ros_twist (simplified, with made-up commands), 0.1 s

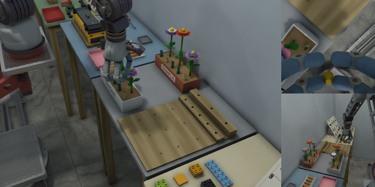R 535 -464 185, 0 -1 -100, -72 -69 1, 7, tips 18 -12 130, 18 11 130, -18 13 131, -18 -13 131. Base. Camera 286 -1161 734, 33 69 -64, 90 -43 0

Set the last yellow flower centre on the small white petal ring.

twist: {linear: {x: 0.022, y: 0.276, z: 0.125}, angular: {x: 0.00, y: 0.01, z: 1.72}}
gripper: {position: 0.007}
thumb: {thumb_x: 0.000, thumb_y: 0.000, thumb_z: 0.000}
index: {index_x: 0.000, index_y: 0.000, index_z: 0.000}
middle: {middle_x: 0.000, middle_y: 0.000, middle_z: 0.000}
ring: {ring_x: 0.000, ring_y: 0.000, ring_z: 0.000}
cmd_vel: {linear: {x: 0.000, y: 0.000}, angular: {z: 0.00}}
